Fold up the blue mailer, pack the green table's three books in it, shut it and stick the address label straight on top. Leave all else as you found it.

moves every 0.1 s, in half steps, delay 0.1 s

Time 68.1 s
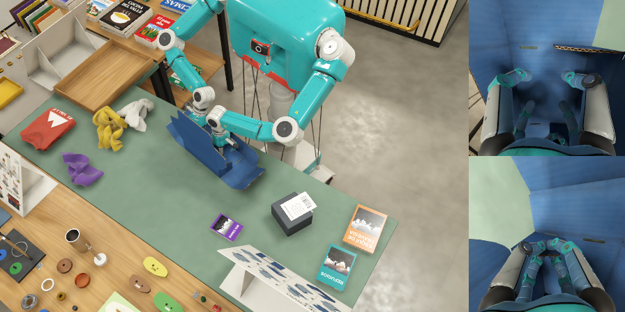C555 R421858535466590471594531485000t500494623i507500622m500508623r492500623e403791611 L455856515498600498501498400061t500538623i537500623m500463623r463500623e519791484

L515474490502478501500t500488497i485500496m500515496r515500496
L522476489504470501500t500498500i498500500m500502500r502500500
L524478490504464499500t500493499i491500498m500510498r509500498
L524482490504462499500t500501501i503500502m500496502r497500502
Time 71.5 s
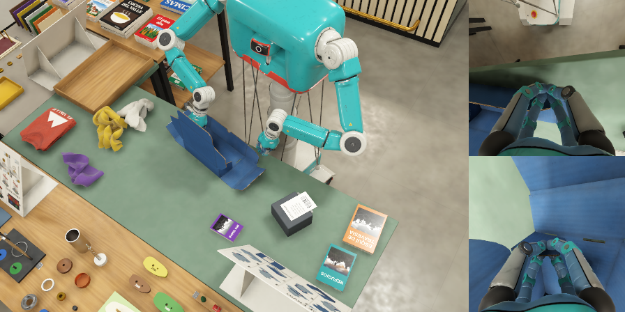C555 R421858535466590471594531485000t500494623i507500622m500508623r492500623e403791611 L497859513473596503596527498000t500506624i507500624m500494624r493500624e578809484

hold
L496500499
Lt500494497
L490498485i492500496r508500496
L478498461503500497500t500495497
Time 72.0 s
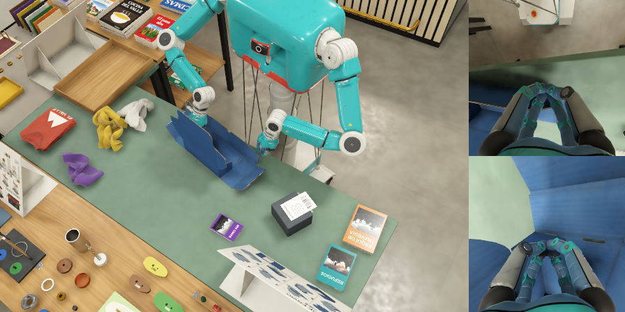C555 R421858535466590471594531485000t500494623i507500622m500508623r492500623e403791611 L497859513473596503596527498000t500506624i508500624m500494625r492500624e578810484

L464496450508500494500
L450494455511500491500
L440492469511500489500
L433490486512500487500m500508496
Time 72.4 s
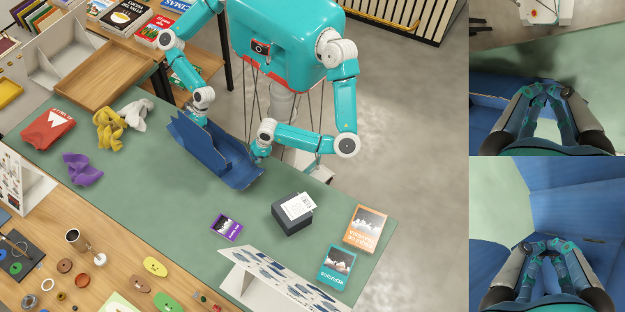C555 R421858535466590471594531485000t500494623i507500622m500508623r492500623e403791611 L489858504479597508598521499000t500506624i508500624m500494625r492500624e571807480

L432490500511500489500
L431494510508500494500i493500496m500507496r507500496
L438498520503500497500
L447498535
